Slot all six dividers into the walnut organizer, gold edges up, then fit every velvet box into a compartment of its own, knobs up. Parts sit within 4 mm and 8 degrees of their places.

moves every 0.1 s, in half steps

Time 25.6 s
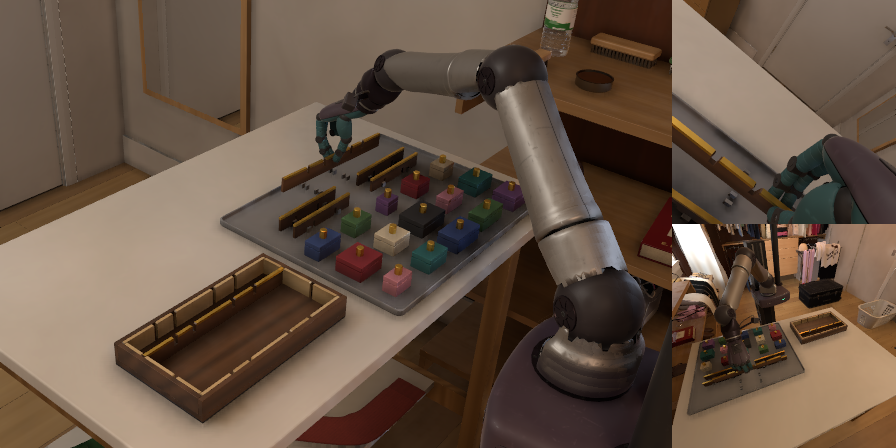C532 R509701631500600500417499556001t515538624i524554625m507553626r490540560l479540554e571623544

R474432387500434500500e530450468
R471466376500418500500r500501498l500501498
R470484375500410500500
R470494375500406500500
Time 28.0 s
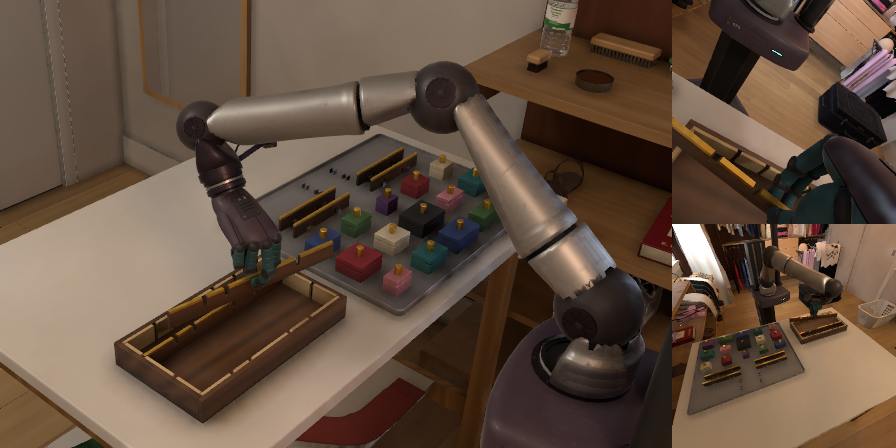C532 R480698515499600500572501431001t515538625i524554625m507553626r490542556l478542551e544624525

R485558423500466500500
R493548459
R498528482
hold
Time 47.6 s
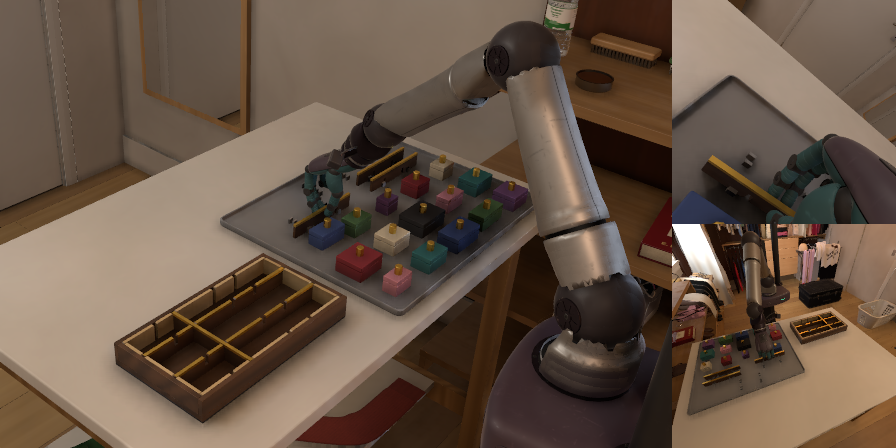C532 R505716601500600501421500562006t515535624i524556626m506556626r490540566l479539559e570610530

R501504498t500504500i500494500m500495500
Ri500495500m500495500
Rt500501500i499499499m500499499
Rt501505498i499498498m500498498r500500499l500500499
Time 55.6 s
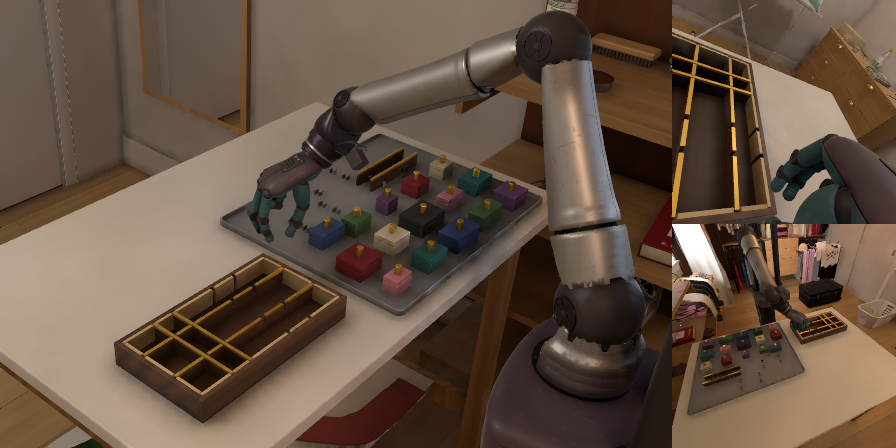C532 R489700556495600496404494471021t515529624i524565626m506565626r490540566l478539560e578605527

R576498652501546496500
R576498652501546498500
R574500651501546498500
R576500654501546496500
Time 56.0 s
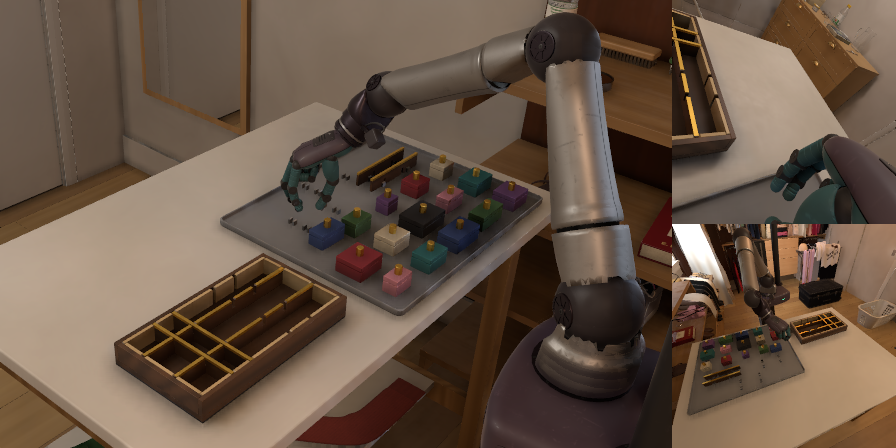C532 R500700581495600496400495496021t515529624i524565626m506565626r490540566l479539560e583606531

R574498653501548496500
R574498651501548496500
R574498651501548496500
R574500651501546496500
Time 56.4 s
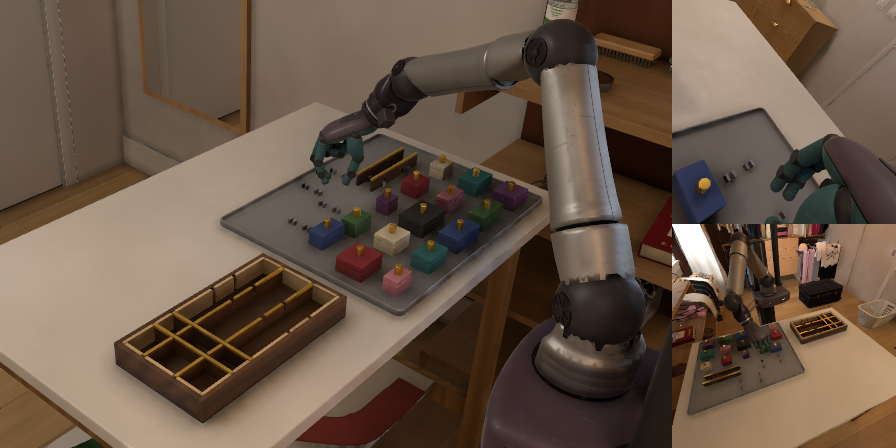C532 R512700605497600498403498522021t515529624i524565626m506565626r490540566l479539560e584610536

R574498651501546496500
R574498651503546497500
R574498651503546497500
R574502651503544497500
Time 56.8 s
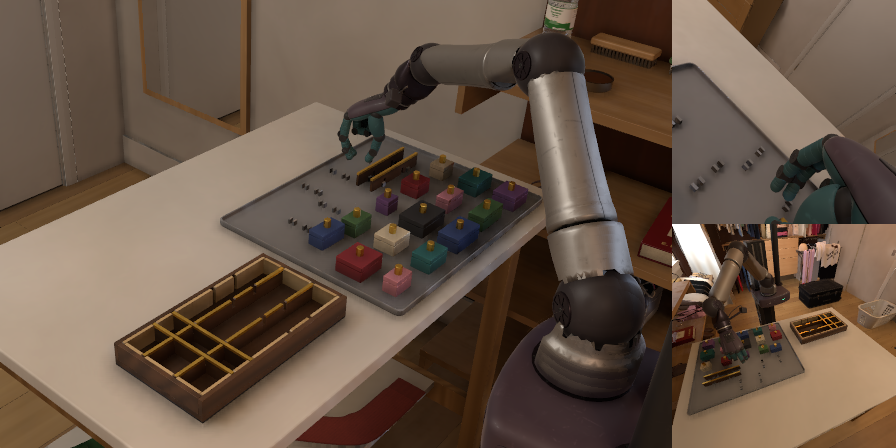C532 R524700630498600499411499546021t515529624i524565626m506565626r490540566l479539560e583617543

R574514647503540497500
R568532638503532497500
R552554605503522499500
R535566569
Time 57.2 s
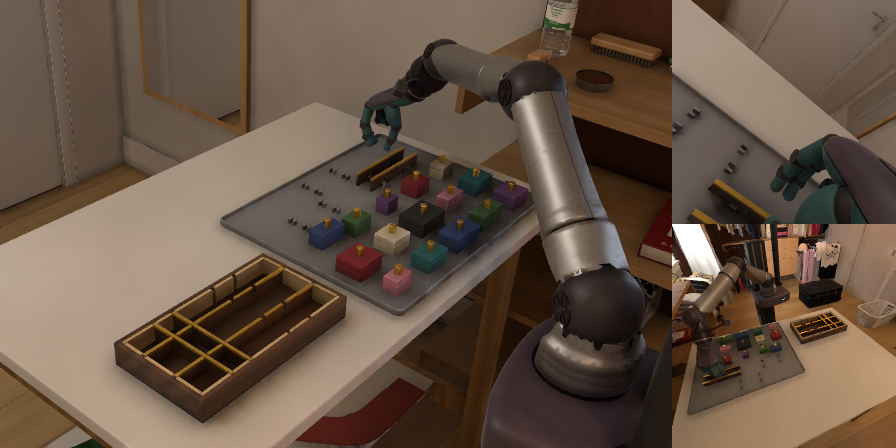C532 R534705651499600499420500561021t515529624i524565626m506565626r490540566l479539560e581632553

R518552534
R509530512
hold
hold
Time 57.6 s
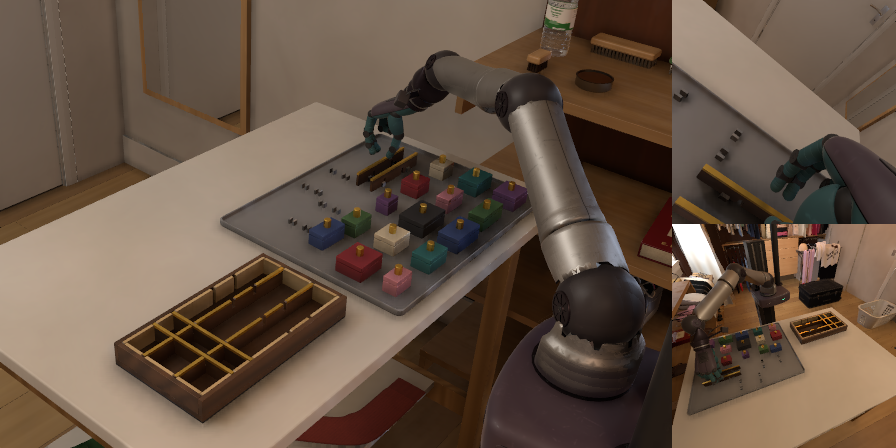C532 R535711654499600500421500561021t515529624i524565626m506565626r490540566l479539560e582638557

hold
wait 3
R499496496
hold
hold
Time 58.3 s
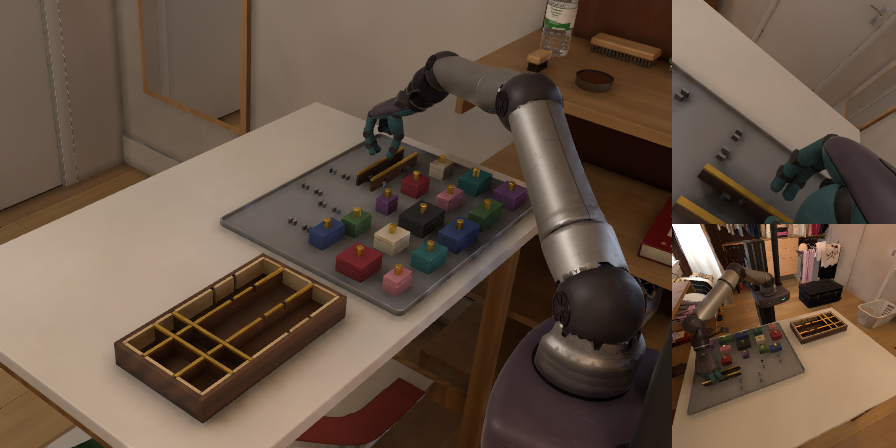C532 R535711654499600500421500561021t515529624i524565626m506565626r490540566l479539560e582638557

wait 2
R501510498501500498500t500504501i500493500m500494500
R501524498501502498500t500504501
R501534498t500505500i500493500m500494500
R501532498t500507499i500493499m500494499
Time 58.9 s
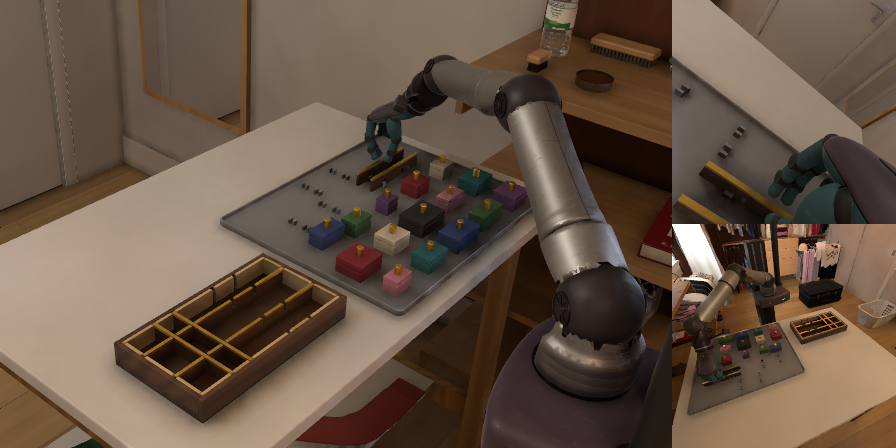C532 R535714654500600500421500562011t515532625i524558626m506559626r490540566l479539560e581639557

R501522498t500507499i500493499m500494499
Ri500494500m500495500
Rt500499500i499500500m500496500
Rt501503499i499498499m500500499
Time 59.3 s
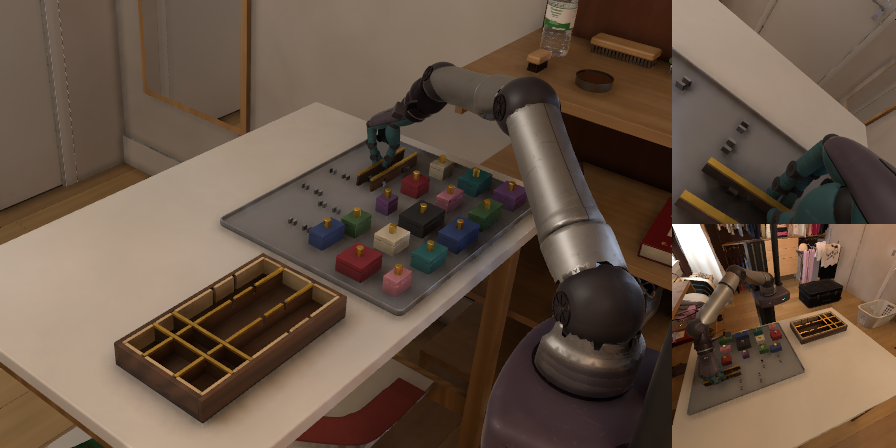C532 R535716654500600500422500562003t515536625i524554627m506554626r490540566l479539560e581640557

Rt501508497i498495497m500499498r500500498l500500498
Rt501511497i499497498m500498499r500500497l501500497
Ri500497498m500497499r500500497
R501492496i500497498m500498499r500500497l501501497
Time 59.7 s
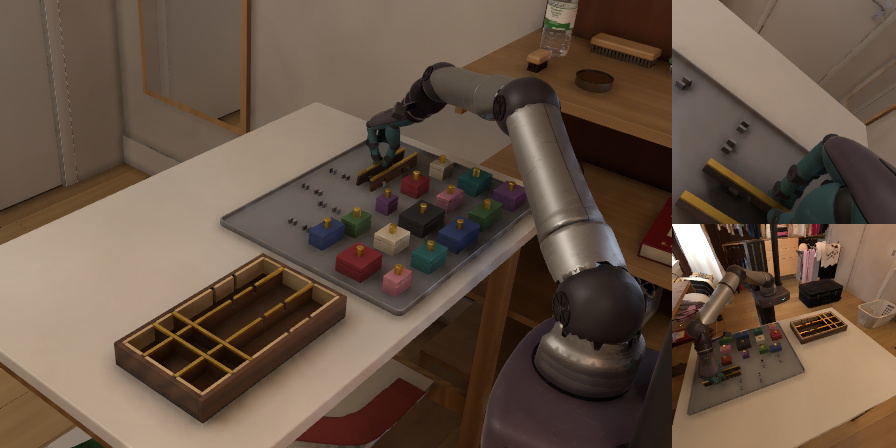C532 R535717654500600500422500562001t515536624i523552626m507553625r490540563l479539557e581640557

R501466496t501509497i500497498r500500497
R498432493i499498498r500500497l500500498
R490396473500496500500i499498498r500500497l500500498
R479380446500490500500e491418452
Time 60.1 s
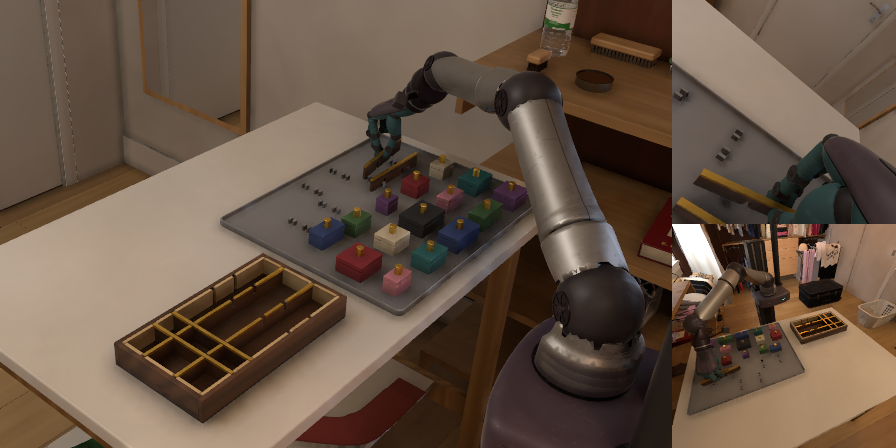C532 R535709653500600500421500562001t514537624i523551626m507554625r490540560l479540554e581636556

R461400406500478500500i500499499m499496499r500501497l500501498
R449432374500464500500
R440466352500454500500
R435484342500446500500i500499499m500496498r500501499l500501499
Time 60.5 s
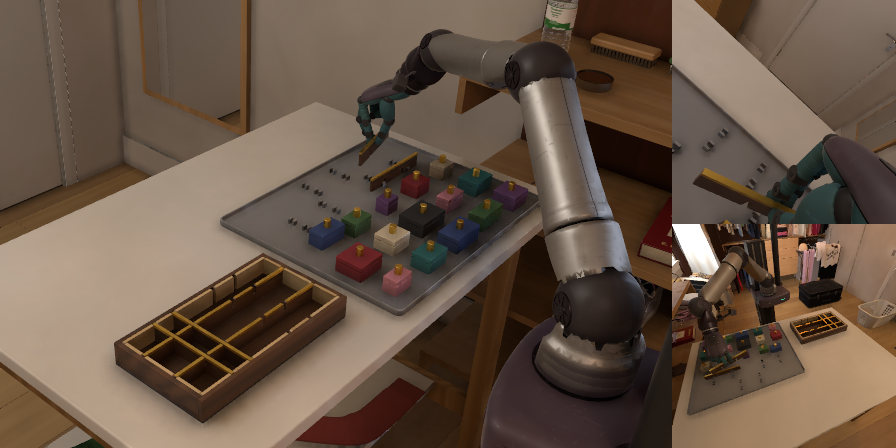C532 R528696637500600500413500549001t514537624i524551626m506554625r490541557l478541552e581620545

R432492336498442499500
R432496336498440499500
R432498336498440499500t503509498i499499499r499501499l500501499
R432498336500440500500
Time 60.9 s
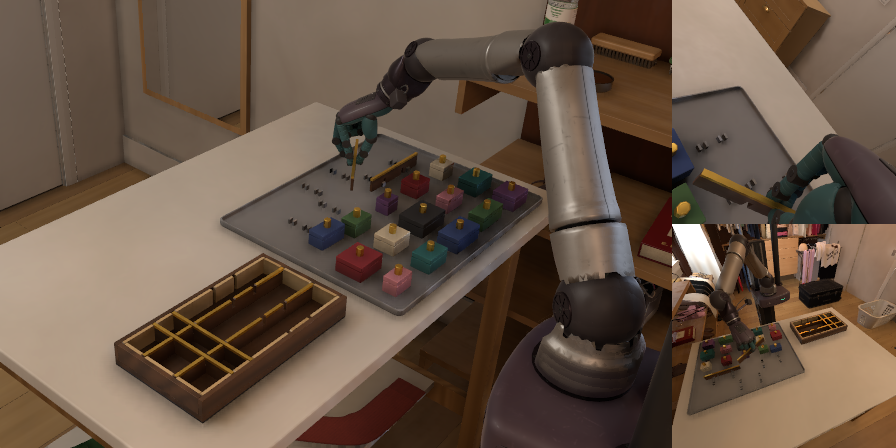C532 R517695611501600500402501519001t514536624i524551626m507554625r490542556l478542551e583611537

R433498335500442500500
R433498335498442499500
R434500337498442499500
R433500339498440499500
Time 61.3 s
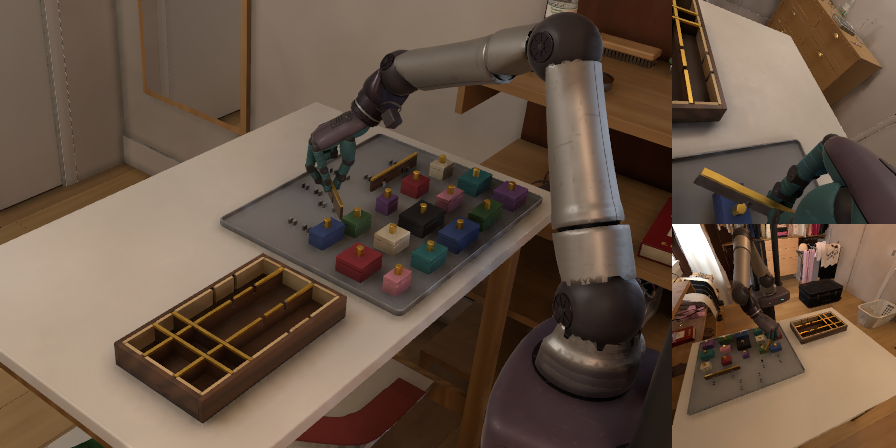C532 R506695585501600501401501487001t514536625i523551626m507554625r489543556l478542551e583606530

R433498339497440501500
R434498337497440501500
R434498337497442501500
R436498338500442500500
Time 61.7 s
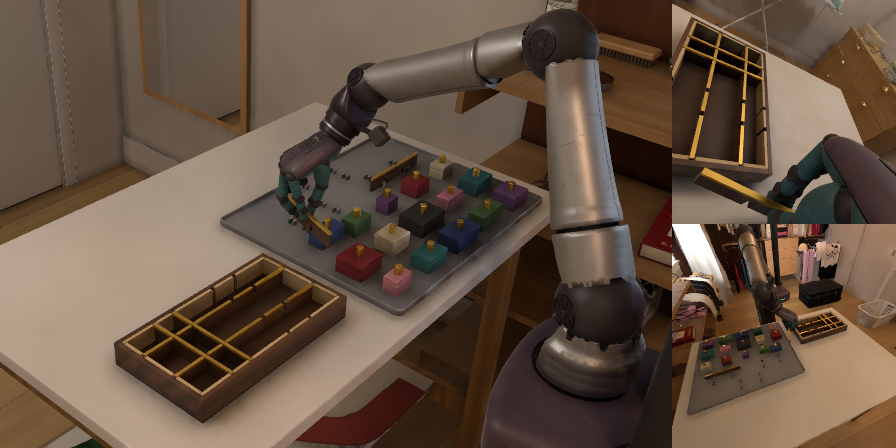C532 R495695560500600500410501456001t514536625i523551626m507554625r489543556l478542551e580604526

R435498340500442500500i500500499m499496498
R435502340500442500500
R435512342498448499500
R440526350498458499500
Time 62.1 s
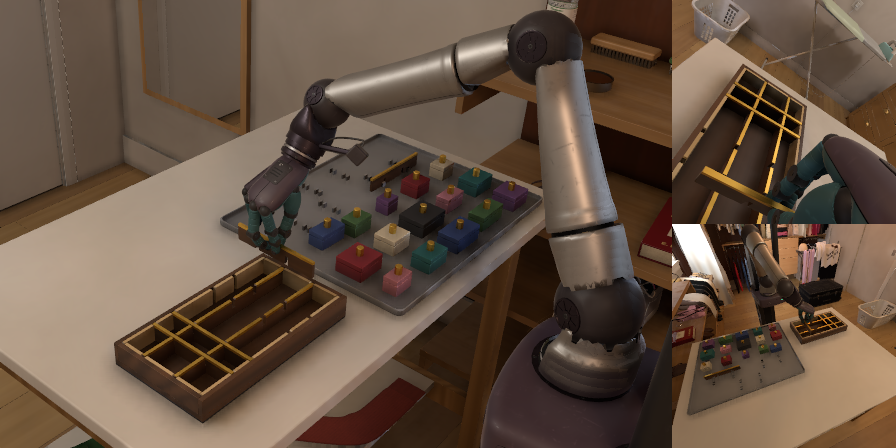C532 R485696534501600501429501430001t514536625i523551626m506554625r489543556l478542551e573604524

R454546382500472500500e445518494
R470558422e455520501
R487548459499494502500e471518505
R495528483
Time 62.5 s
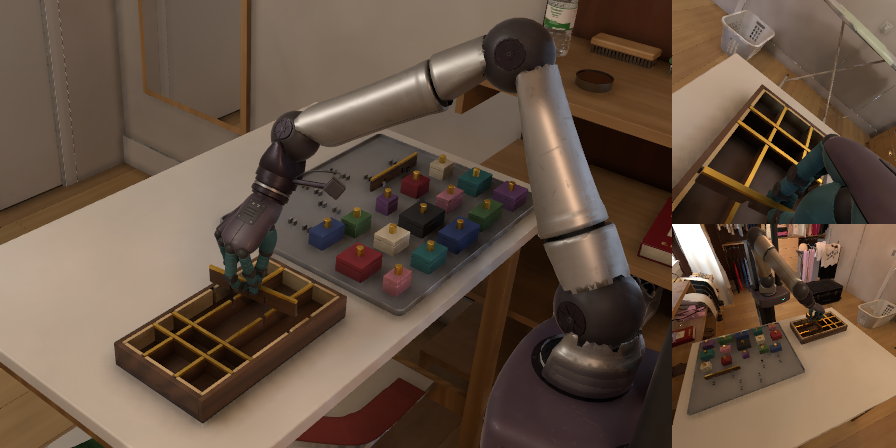C532 R478704519501600501438501422001t514536625i523551626m506554625r489543556l478542551e566607523

R500510494
hold
hold
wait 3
R503498503
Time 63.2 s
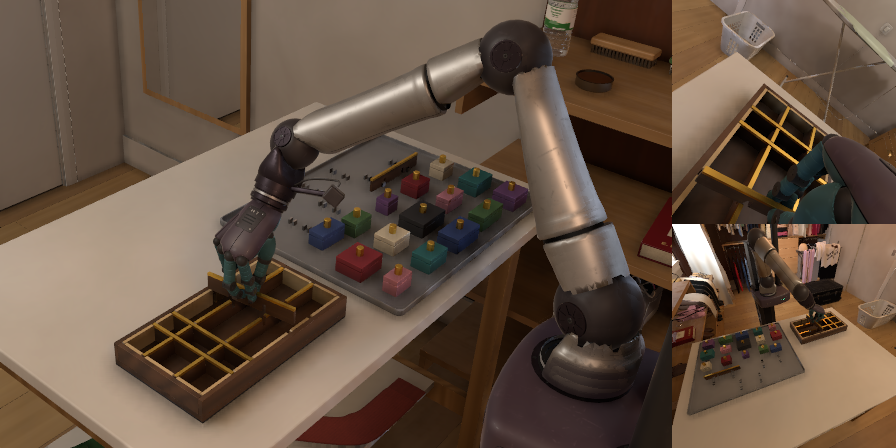C532 R478705518500600500438500422001t514536625i523551626m506554625r489543556l478542551e565607524

hold
hold
R502500501
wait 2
R501500496502512501500t501508497i500500499m500496497
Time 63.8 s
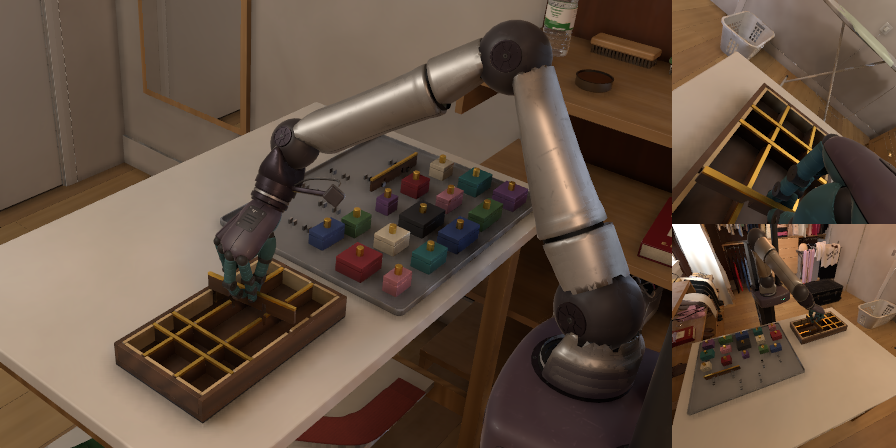C532 R478705518500600500438500422001t514536625i523551626m506554625r489543556l478542551e565607524

R500502494504522501500
R500502494504522501500
hold
hold
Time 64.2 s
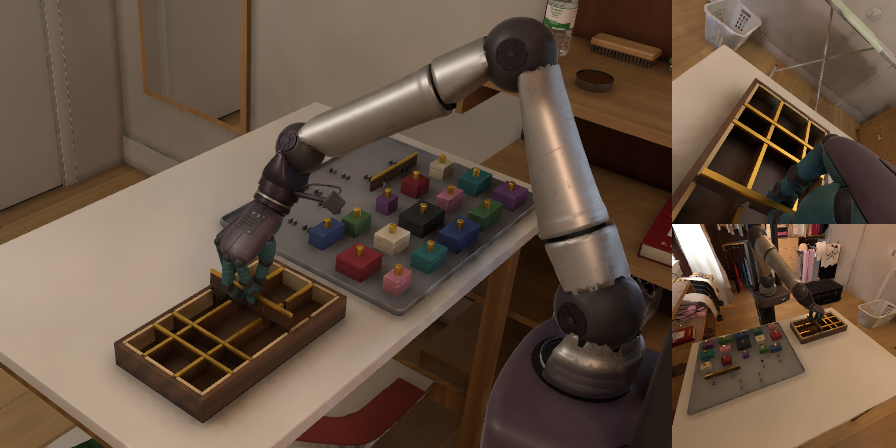C532 R478706518500600502430501428001t514536624i523551626m506553624r489543556l478542551e566605522

hold
R502498501499502502500
hold
hold
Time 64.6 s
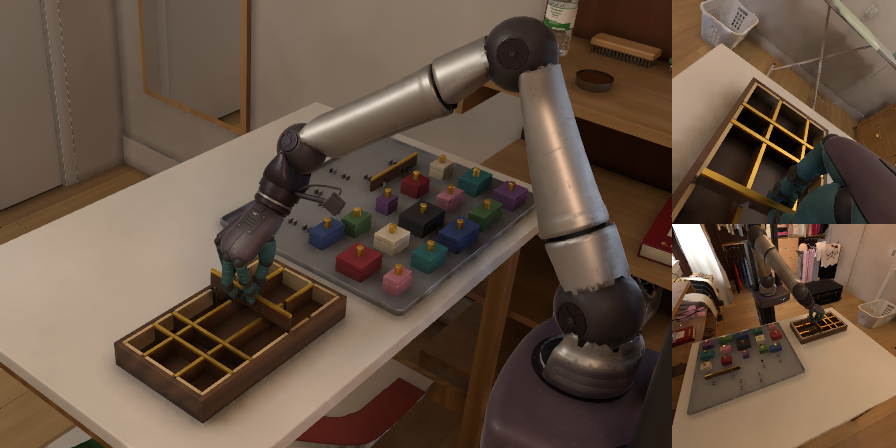C532 R478706518500600502429501429001t514536624i523551626m506553624r489543556l478542551e566605522

hold
R503500499497500497500
R501500498496502492500
R501504498496502492500
